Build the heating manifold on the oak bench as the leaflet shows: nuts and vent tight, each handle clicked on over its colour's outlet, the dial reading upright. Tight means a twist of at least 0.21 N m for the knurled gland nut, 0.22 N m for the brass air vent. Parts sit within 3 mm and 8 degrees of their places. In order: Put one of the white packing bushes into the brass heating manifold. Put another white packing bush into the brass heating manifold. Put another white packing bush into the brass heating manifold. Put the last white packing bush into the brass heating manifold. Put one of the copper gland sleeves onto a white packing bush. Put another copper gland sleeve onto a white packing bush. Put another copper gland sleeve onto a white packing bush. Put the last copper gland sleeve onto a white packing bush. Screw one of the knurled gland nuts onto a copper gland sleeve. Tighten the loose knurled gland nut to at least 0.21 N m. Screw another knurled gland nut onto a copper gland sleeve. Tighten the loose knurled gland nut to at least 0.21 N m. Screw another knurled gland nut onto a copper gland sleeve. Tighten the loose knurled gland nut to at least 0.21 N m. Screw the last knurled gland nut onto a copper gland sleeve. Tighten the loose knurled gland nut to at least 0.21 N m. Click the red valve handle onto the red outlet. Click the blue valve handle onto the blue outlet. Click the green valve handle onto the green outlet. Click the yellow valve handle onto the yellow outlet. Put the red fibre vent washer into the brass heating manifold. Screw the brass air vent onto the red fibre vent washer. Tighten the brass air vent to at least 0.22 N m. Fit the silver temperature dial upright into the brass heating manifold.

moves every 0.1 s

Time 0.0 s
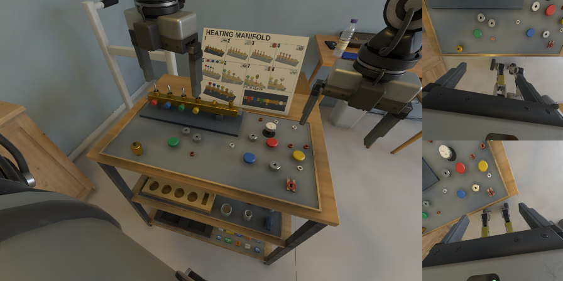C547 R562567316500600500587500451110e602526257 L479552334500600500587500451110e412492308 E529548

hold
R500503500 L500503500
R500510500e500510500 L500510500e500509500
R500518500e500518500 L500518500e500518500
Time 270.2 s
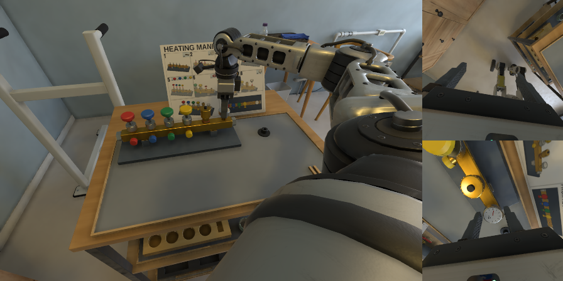C543 R511590380500600500506500600049e569538338 L393554235500600500569500573110e402493164 E453543

R500476498
R502466494
R504462484500497500500
R506463471500492500500
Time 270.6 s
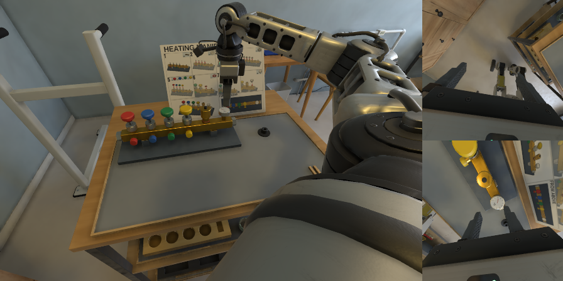C543 R512576375500600500502500600049e570536337 L393554235500600500569500573110e402493164 E453543

R508470460500488500500
R510479453499487500500
R509488457499489500500
R507494468499492500500
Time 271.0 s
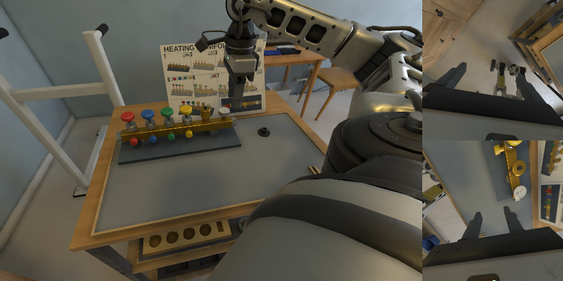C543 R516567357500600501485499599049e579532332 L393554235500600500569500573110e402493164 E453543

R504498481499495500500
R501500492
hold
hold
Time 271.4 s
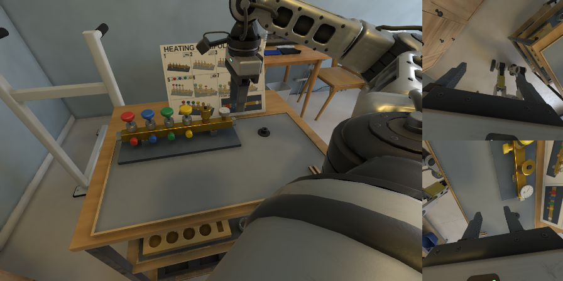C543 R516567353500600500482500598049e582532330 L393554235500600500569500573110e402493164 E453543

R500500500
hold
hold
hold
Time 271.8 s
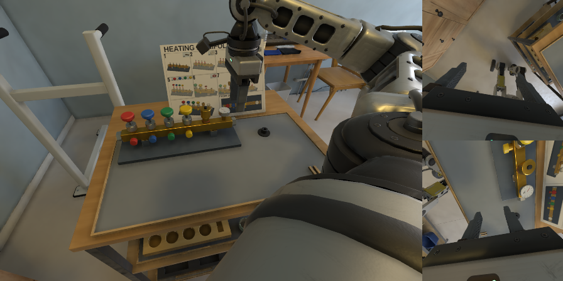C543 R516567353500600500482500598049e582532330 L393554235500600500569500573110e402493164 E453543

hold
hold
hold
hold
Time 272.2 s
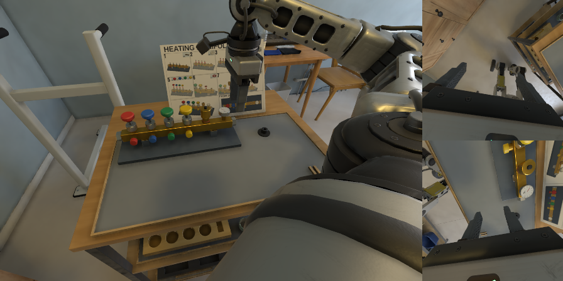C543 R516567353500600500482500598049e582532330 L393554235500600500569500573110e402493164 E453543

done
